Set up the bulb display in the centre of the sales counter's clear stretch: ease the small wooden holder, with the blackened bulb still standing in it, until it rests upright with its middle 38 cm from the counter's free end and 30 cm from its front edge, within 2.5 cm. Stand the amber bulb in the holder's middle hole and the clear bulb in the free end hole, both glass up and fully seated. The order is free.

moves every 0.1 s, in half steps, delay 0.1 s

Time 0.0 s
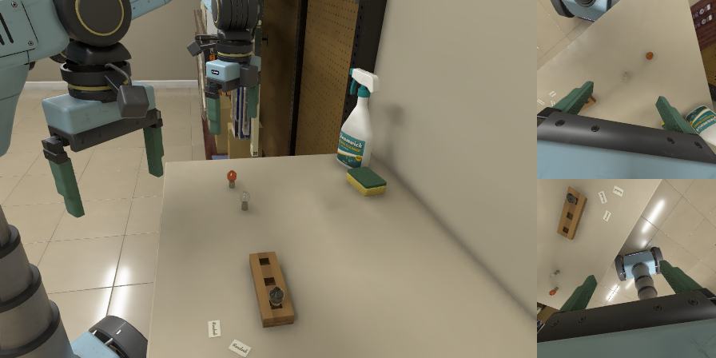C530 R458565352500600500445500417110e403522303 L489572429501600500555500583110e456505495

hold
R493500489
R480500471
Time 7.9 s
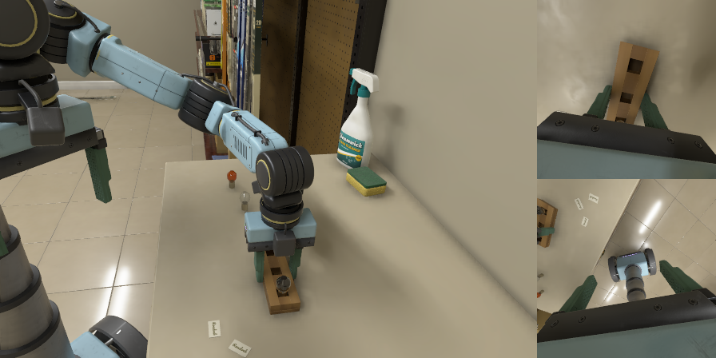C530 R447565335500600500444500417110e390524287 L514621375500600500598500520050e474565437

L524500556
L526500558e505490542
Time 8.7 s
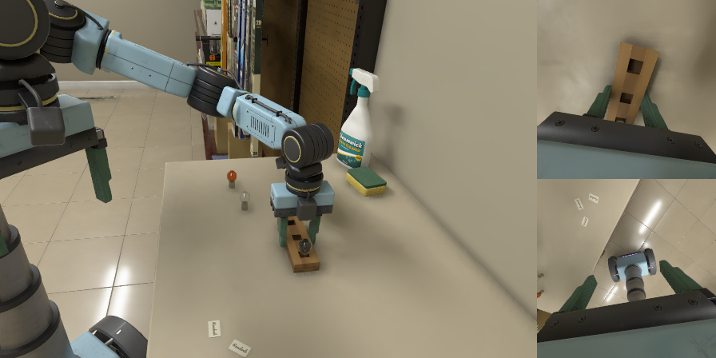C530 R447565335500600500445500417110e390524287 L525621399500600500598500519050e474563454

L516500533
L509500521
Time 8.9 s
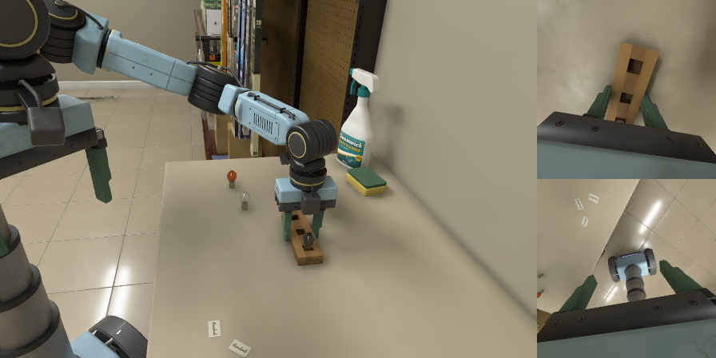C530 R447565335500600500445500417110e390524287 L527621402500600500598500519050e474562456

L505500512
hold
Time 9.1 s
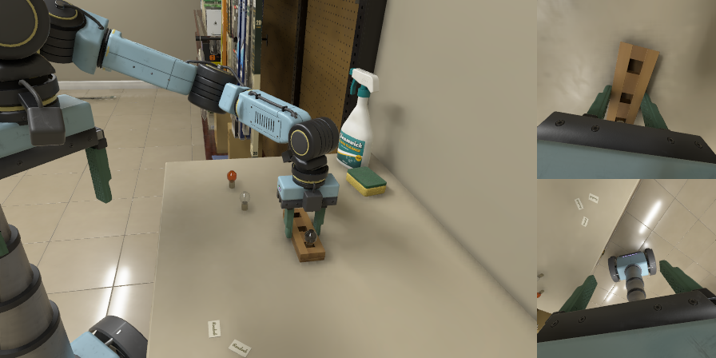C530 R447565335500600500444500417110e390524287 L527621404500600500598500519050e474562456

hold
L500500500
hold
L500500500500500500514
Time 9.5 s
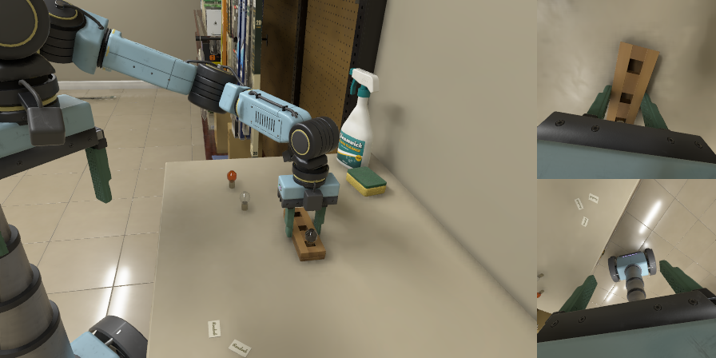C530 R447565335500600500444500417110e390524287 L527621404500600500598500519050e474562456

hold
hold
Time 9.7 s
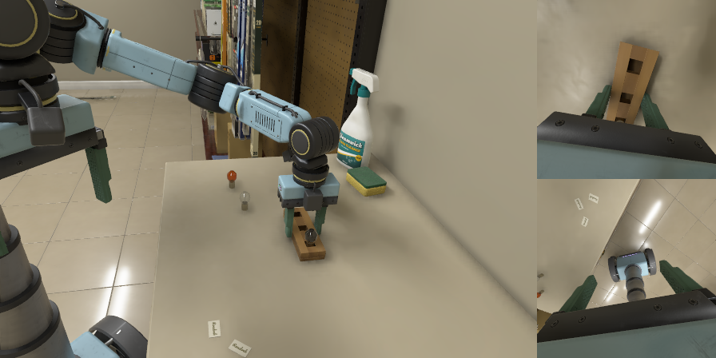C530 R447565335500600500444500417110e390524287 L527621404500600500598500519064e474562456

hold
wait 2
L500476500
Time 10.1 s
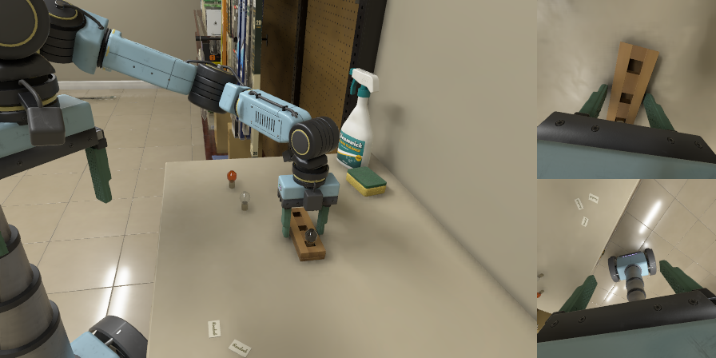C530 R447565335500600500445500417110e390524287 L527621404500600500598500519064e474562456

L498450502
L491428511
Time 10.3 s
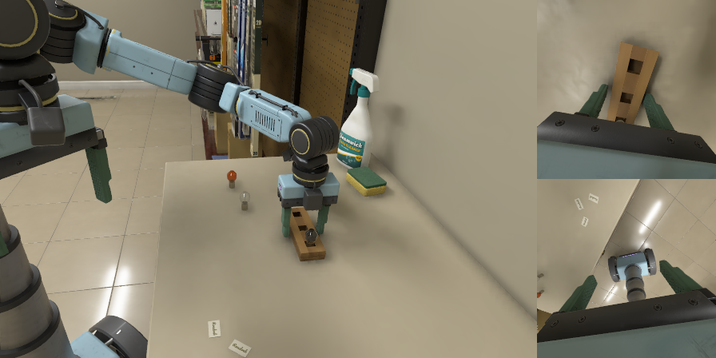C530 R447565335500600500445500417110e390524287 L527618404500600500598500519064e475560458

L478420525500500502479
L461434547
